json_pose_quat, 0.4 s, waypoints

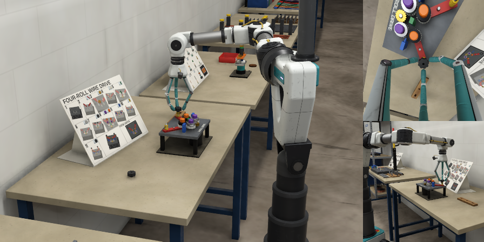R 334 -644 142, 0 0 -100, 89 -45 0, 36, tips 0 -24 199, 21 12 200, -21 12 199. Base. Camera 546 1626 927, -9 -93 -35, -99 10 -1
{"arm": {"position": [0.334, -0.644, 0.142], "rotation": [0.002, -0.852, -0.523, 0.001], "gripper": 0.036, "thumb": [0.000, -0.024, 0.199], "index": [0.021, 0.012, 0.200], "middle": [-0.021, 0.012, 0.199]}, "base": [0.000, 0.000, 0.000]}

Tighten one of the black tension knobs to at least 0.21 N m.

{"arm": {"position": [0.334, -0.644, 0.143], "rotation": [0.002, -0.865, -0.501, 0.000], "gripper": 0.027, "thumb": [0.000, -0.020, 0.199], "index": [0.016, 0.009, 0.200], "middle": [-0.017, 0.010, 0.199]}}
